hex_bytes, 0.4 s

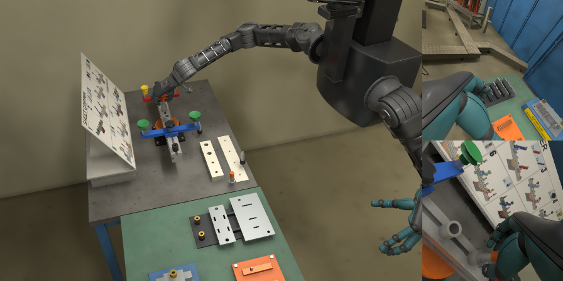R -244 1031 1481, -9 91 41, -97 2 -24, 28, tips 15 25 125, 24 68 125, 6 68 125, -10 40 66. L 393 799 597, -76 62 20, 5 -24 97, 96, tips 15 12 123, 21 -106 124, 4 -106 125, -13 -107 122. Base. Camera 1202, -2 65 76, 100 3 0

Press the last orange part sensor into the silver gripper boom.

80D7E36D77F77FE7E49A38017BE8008008418007F683F800800800800800800800800800800000800800800800800800800800800800800800800800800
